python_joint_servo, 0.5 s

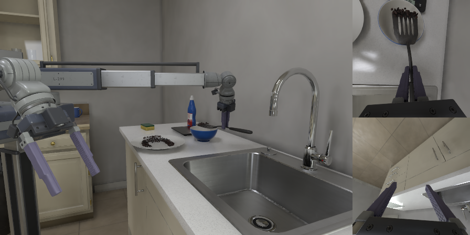R joints 0 4 15 0 -55 0, 606 -171 130, 57 0 -82, 0 100 0, 80. L joints 25 195 190 -23 -85 -54, 740 597 106, -9 38 -92, 51 81 29, 9. Torso joints 746. Camera 938 -457 308, -39 91 -15, 92 40 0
right.servo_j([0.004, 0.004, 0.015, 0.004, -0.959, -0.003])
right.gripper.move(0.080)
left.servo_j([0.442, 0.195, 0.190, -0.394, -1.487, -0.950])
left.gripper.move(0.009)
torso.move(0.746)

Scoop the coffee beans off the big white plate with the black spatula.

left.servo_j([0.435, 0.172, 0.167, -0.468, -1.272, -0.813])
left.gripper.move(0.000)
